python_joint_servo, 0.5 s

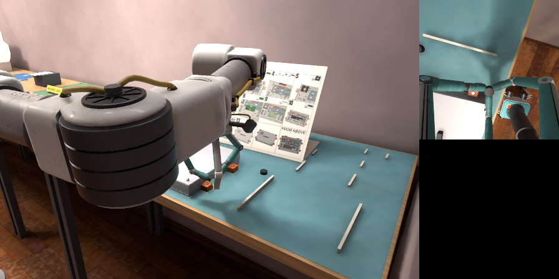R joints 89 94 -78 107 -88 94 31, 400 -475 32, 0 1 -100, -95 30 0, 14, tips 0 -13 166, 11 7 166, -12 6 166. Torso joints 260. Base. Camera -113 -816 418, 76 52 -39, 56 -83 -1
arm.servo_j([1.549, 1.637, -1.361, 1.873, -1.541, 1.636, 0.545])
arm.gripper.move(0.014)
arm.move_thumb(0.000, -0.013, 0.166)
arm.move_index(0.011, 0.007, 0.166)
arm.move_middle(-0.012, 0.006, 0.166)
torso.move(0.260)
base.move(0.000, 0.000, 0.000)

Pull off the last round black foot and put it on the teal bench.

arm.servo_j([1.467, 1.656, -1.421, 1.795, -1.573, 1.498, 0.447])
arm.gripper.move(0.000)
arm.move_thumb(0.000, -0.010, 0.164)
arm.move_index(0.004, 0.005, 0.162)
arm.move_middle(-0.003, 0.004, 0.162)
